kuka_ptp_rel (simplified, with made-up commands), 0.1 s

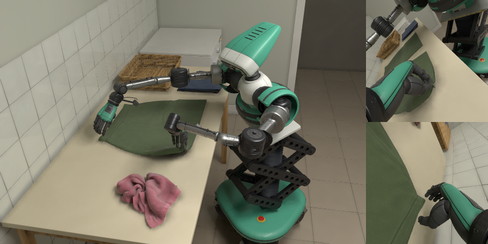R joints 107 20 -81 32 92 -55 -51, 815 -212 54, 29 -26 -92, 61 79 -3, 57, tips 14 10 124, 22 83 126, 4 82 126, -13 84 122, -28 84 109. L joints 106 42 -81 86 126 -89 -77, 516 108 69, -1 -3 -100, 55 84 -3, 0, tips 16 -41 124, 22 -55 127, 8 -54 126, -13 -48 122, -27 -49 110. Torso joints 119. Base. Camera 977 1436 1046, -28 -81 -52, -93 35 -4

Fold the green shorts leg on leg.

R: PTP_REL {A1 0.13, A2 -0.52, A3 -0.27, A4 -0.31, A5 -0.57, A6 0.17, A7 2.04}
R: GRIP(59.3)
R: SET_index({index_x -1.0, index_y -0.7, index_z -0.8})
